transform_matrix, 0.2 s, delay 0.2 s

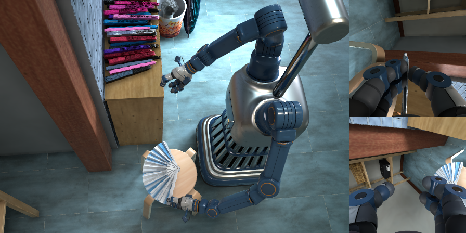R 484 -33 966, 73 26 -64, -64 -9 -76, 42, tips 0 -33 116, 15 32 117, -15 31 117. L 493 392 534, 91 -29 -28, 27 -8 96, 0, tips 0 11 114, 15 -9 115, -15 -11 117. Camera 578 726 2392, -7 -39 -92, -100 8 4
right matrix: 0.255 -0.638 0.726 0.484 -0.962 -0.089 0.260 -0.033 -0.101 -0.765 -0.636 0.966; gripper: 0.042; thumb: 0.000 -0.033 0.116; index: 0.015 0.032 0.117; middle: -0.015 0.031 0.117
left matrix: 0.304 0.267 0.914 0.493 0.953 -0.076 -0.295 0.392 -0.009 0.961 -0.278 0.534; gripper: 0.000; thumb: 0.000 0.011 0.114; index: 0.015 -0.009 0.115; middle: -0.015 -0.011 0.117

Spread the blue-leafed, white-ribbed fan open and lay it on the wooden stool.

right matrix: 0.255 -0.638 0.726 0.484 -0.962 -0.089 0.259 -0.034 -0.101 -0.764 -0.637 0.929
left matrix: 0.304 0.267 0.915 0.493 0.953 -0.074 -0.295 0.391 -0.011 0.961 -0.277 0.498; thumb: 0.000 0.005 0.111; index: 0.015 -0.005 0.113; middle: -0.016 -0.005 0.113
